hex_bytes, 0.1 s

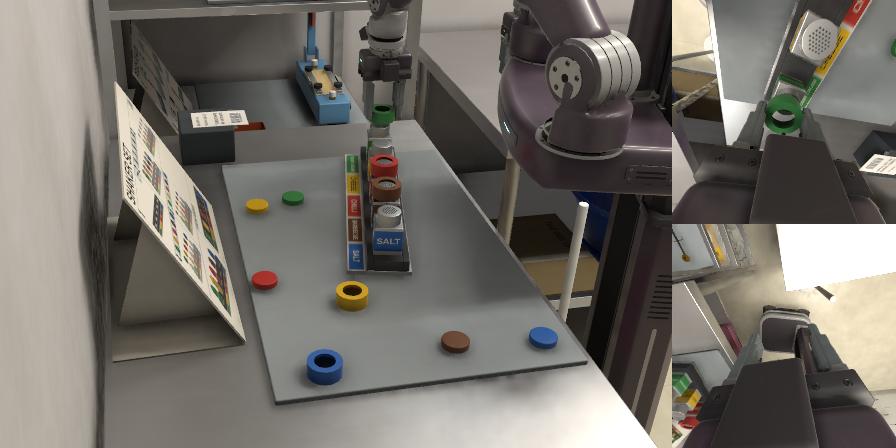R 425 650 1808, -1 100 -1, 97 1 23, 66. L 108 661 1575, 0 100 1, -98 0 -21, 49. Base. Camera 796, 1 51 86, 100 -2 0

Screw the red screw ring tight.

8008008008008008004CE81181380D80080080095B800800800
